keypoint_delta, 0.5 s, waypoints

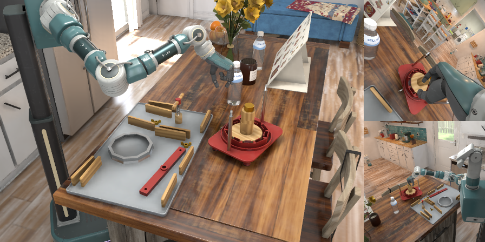R 142 678 1245, 1 100 -8, 100 -1 -1, 11, tips 15 28 124, 16 64 125, 7 44 74, -10 40 65, -21 39 59. Base. Camera 904, -1 56 83, 100 2 0

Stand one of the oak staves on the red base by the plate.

R381527595527495462521496506t500501500i499501500m500500500r500500501l500499501 B500500500
